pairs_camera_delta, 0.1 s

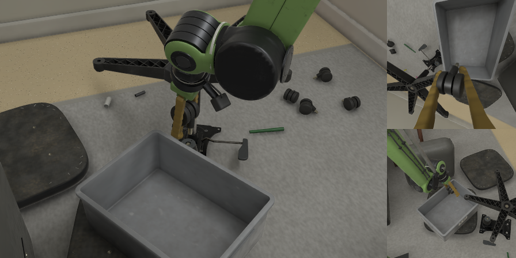R -19 -15 914, -8 48 88, -51 73 -45, 41. Camera 981, 1 -75 -66

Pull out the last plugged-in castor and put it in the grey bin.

position x=+3 y=+52 z=-10 rotation rx=-8.5 ry=-1.1 rz=-0.4 grip=-8
